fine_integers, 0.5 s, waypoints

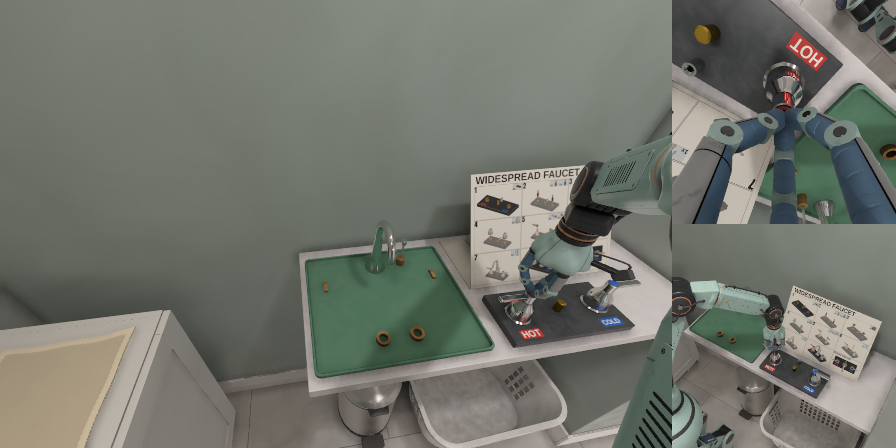R 363 -288 121, 0 0 -100, -10 99 0, 0, tips 0 -6 147, 6 4 147, -6 4 146. Base. Camera 59 197 604, 77 -12 -63, -16 -99 0
36273,-28803,12086,1627,-31349,-7,0,0,-589,14708,586,373,14724,-616,383,14646,0,0,0

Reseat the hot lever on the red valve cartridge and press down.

36312,-28825,10103,2220,-31334,37,758,0,819,13885,-1282,-770,13419,1177,-674,13404,-18,-25,1
